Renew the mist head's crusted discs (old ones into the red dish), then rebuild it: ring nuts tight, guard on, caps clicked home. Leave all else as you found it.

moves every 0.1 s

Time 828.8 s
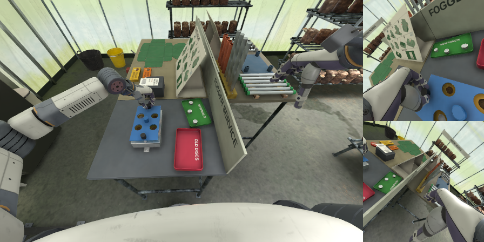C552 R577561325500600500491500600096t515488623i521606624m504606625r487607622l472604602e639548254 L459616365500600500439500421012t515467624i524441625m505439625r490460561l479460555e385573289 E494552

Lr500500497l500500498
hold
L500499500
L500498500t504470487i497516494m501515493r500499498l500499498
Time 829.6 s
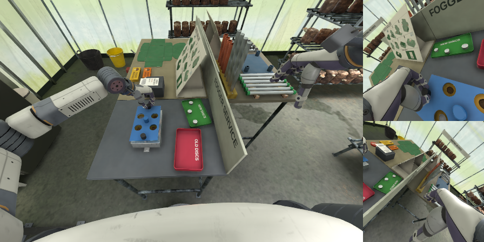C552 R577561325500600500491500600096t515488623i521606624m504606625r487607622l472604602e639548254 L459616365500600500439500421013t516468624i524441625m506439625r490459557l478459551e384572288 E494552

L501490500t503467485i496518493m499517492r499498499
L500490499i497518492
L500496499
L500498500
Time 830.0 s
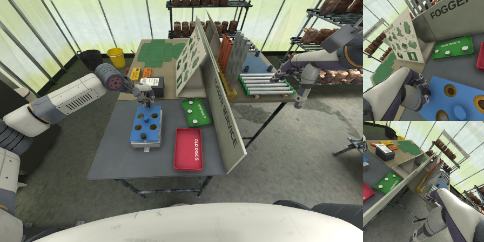C552 R577561325500600500491500600096t515488623i521606624m504606625r487607622l472604602e639548254 L459612365500600500439500421012t515467624i526442625m507439625r490457556l478459551e384571289 E494552

hold
L500499500
hold
Lt505467484
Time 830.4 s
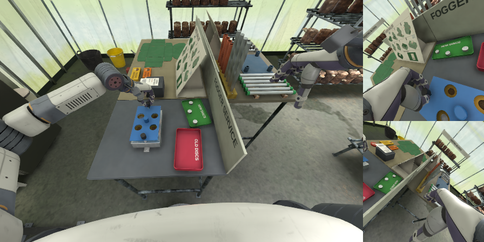C552 R577561325500600500491500600096t515488623i521606624m504606625r487607622l472604602e639548254 L459612365500600500439500421012t515468624i526442625m507439625r490457556l478459551e384571289 E494552

L499500501t505469487i495515494m498515493
L496496504t504474489i496513495m499513494
L491492508t504477492i496511496m499511495
L480498518t503480493i497511496m500510496
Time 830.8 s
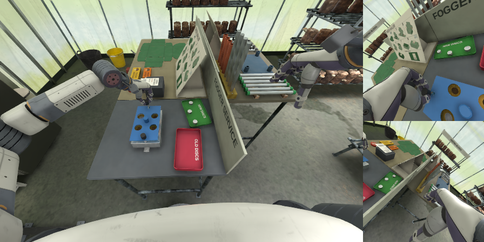C552 R577561325500600500491500600096t515488623i521606624m504606625r487607622l472604602e639548254 L457610367500600500439500421013t516468624i525441625m506440625r490457556l478459551e384570289 E494552

L471511527t502481493i497510496m500509496
L469529528t501485495i498508497m500507497
L474541524t501484495i498509497
L482547516
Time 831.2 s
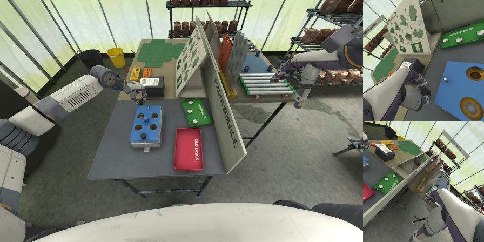C552 R577561325500600500491500600096t515488623i521606624m504606625r487607622l472604602e639548254 L445622378500600500439500421013t516468624i523440625m506440625r490457556l478459551e386574290 E494552

L491543509t501484495
L497533503
L499520501e502505500
L500509500
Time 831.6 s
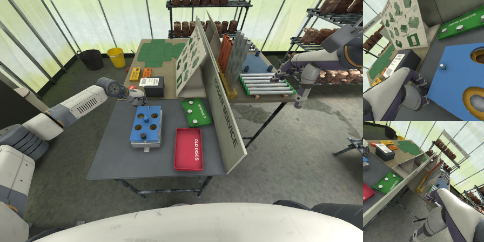C552 R577561325500600500491500600096t515488623i521606624m504606625r487607622l472604602e639548254 L443634379500600500439500421013t516468624i523441626m506440625r490457556l478459551e388579290 E494552

hold
Lt500485495i499508497m500506497
Lt500488496i499507497m500505498
hold
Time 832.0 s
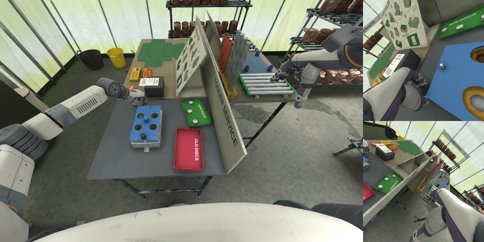C552 R577561325500600500491500600096t515488623i521606624m504606625r487607622l472604602e639548254 L443634379500600500439500421014t516469624i524441625m506440625r490457556l478459551e388579290 E494552

Lt500494498i499503499m500503499
L500501500t501500500i500500501m500501500
Lt500502500i500498500m500498500
Lt500504500i500496500m500496500
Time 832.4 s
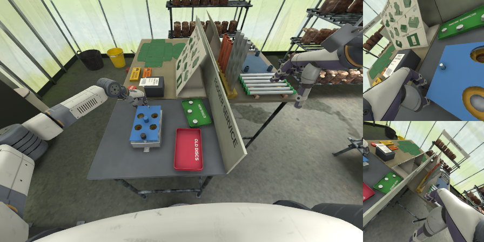C552 R577561325500600500491500600096t515488623i521606624m504606625r487607622l472604602e638548254 L443634379500600500439500421017t516471624i524439625m506439625r490457556l478459551e388579290 E494552

L500500500t500509500i500488500m500489500r500501502l500501501
L500498500t499508500i500487500m500489500r501503503l501502505
L500493500t499504500i500493500m500493500r500502506l500501504
L500487500m500498500r500501504l500501503
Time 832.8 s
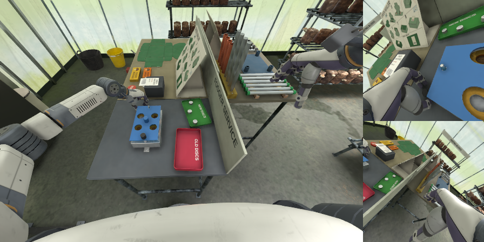C552 R577561325500600500491500600096t515488623i521606624m504606625r487607622l472604602e639548254 L443633379500600500439500421036t515478624i524428625m506428625r490460560l478460555e388578290 E494552

L501477498r500500503l500501504
L501466495r500500502l501501504
L503458488r500500502l501500504
L506456479r500500502l501500502
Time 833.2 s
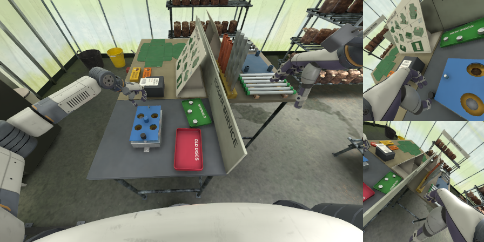C552 R577561325500600500491500600096t515488623i521606624m504606625r487607622l472604602e639548254 L444619376500600500439500421035t515478624i524428625m506428625r490460563l479461559e385574289 E494552

L509459470r500500502
L511465463r500500502e482485485
L512474457e483487484
L513480454e483489482
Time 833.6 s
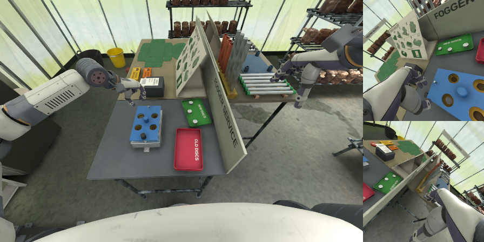C552 R577561325500600500491500600096t515488623i521606624m504606625r487607622l472604602e639548254 L449606360500600501439500421035t515478624i524428625m506428625r490460565l479461560e378568283 E494552

L514487451
L515492450
L516498449
L516503449
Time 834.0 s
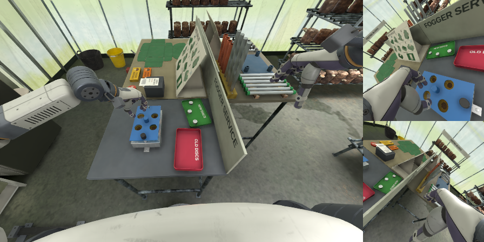C552 R577561325500600500491500600096t515488623i521606624m504606625r487607622l472604602e639548254 L454603343500600501439501421035t515478624i524428625m506428625r490460566l479461560e372566276 E494552

L515508451
L513514454
L511517463
L507517477
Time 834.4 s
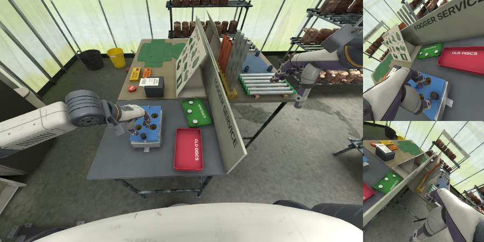C552 R577561325500600500491500600096t515488623i521606624m504606625r487607622l472604602e639548254 L459608323500600500439500421035t515478624i524428625m506428625r490460566l479461560e369569270 E494552

L503512490
L501506497
L500502500
hold
hold
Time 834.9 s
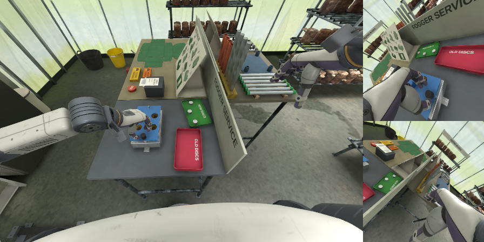C552 R577561325500600500491500600096t515488623i521606624m504606625r487607622l472604602e639548254 L460611321500600500439500421035t515478624i524428625m506428625r490460566l479461560e369570269 E494552

L500505500t500496500i500505500m501504500e500498500
L500511499
L499514499t500496500i500506500m500504500
L499512499t500496500i500506500m500504500
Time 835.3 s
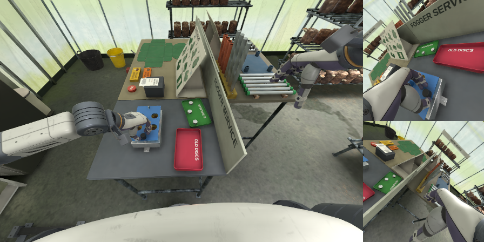C552 R577561325500600500491500600096t515488623i521606624m504606625r487607622l472604602e639548254 L460615321500600500439500421026t515474624i524434626m506432625r490460566l479461560e369571268 E494552

L500508500i500506500m500504500
Lt500496500i500506500m500504500
Lt500496500i500506500m500504500
L500500500t500496500i500506500m500504500
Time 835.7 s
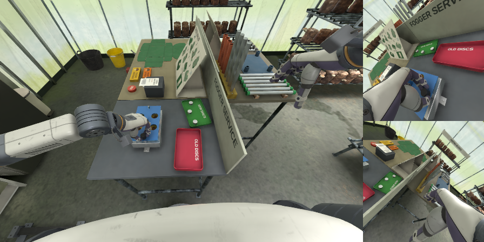C552 R577561325500600500491500600096t515488623i521606624m504606625r487607622l472604602e639548254 L460616321500600500439500421017t515471624i524440626m506437625r490460566l479461560e369572268 E494552

Lt500501500i499501499m500505500
Lt500493498i499505498m500503499
Lt502479493i497511496m499508496r500499498l500499498
Lt503468487i497516494m499513493r500500497l501500497
Lt503470488l501500497
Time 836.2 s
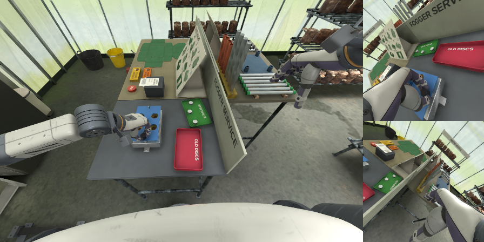C552 R577561325500600500491500600096t515488623i521606624m504606625r487607622l472604602e639548254 L460616321500600500439500421013t515468624i524442626m506439625r490459564l479461558e369572268 E494552

Li497516494m500514494r500500497l501500497
L500499501r500500497
L500498501l500500498
L500497501i496516493m499514493r500500497l500500498
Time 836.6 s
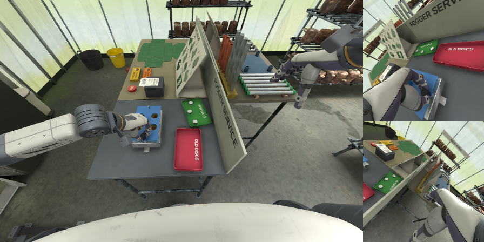C552 R577561325500600500491500600096t515488623i521606624m504606625r487607622l472604602e639548254 L460616321500600500439500421013t516468624i524443626m507439625r490460561l479461555e369572268 E494552

L500496500t503469487i496517493m498515493l500500498
L499494500t503466484i496518492m498516492r500499497l500499498
L499492501l500499498
L499491501i497519491
